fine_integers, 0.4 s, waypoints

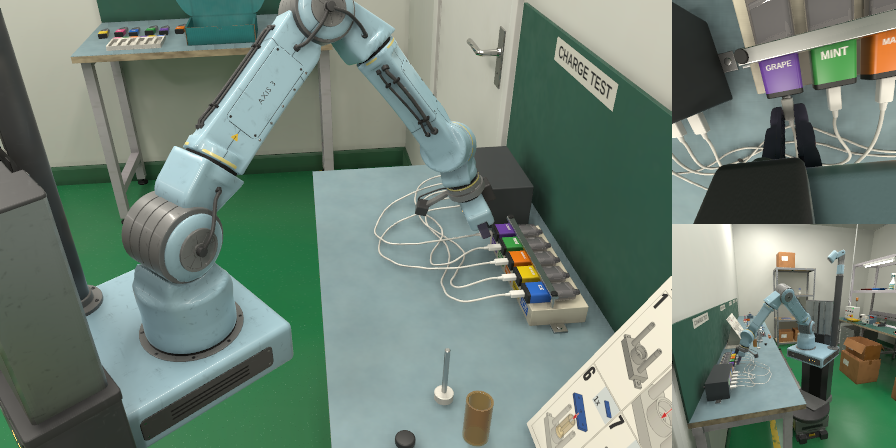R 609 -152 857, 33 -24 -91, -60 -80 -1, 11. Base. Camera -250 -754 1525, 53 65 -54, 76 -65 -3
60856,-15246,85709,28049,-9351,5957,1050,0,0,0

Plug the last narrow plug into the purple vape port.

61473,-15721,85587,27862,-9255,6195,0,-8,-13,-8
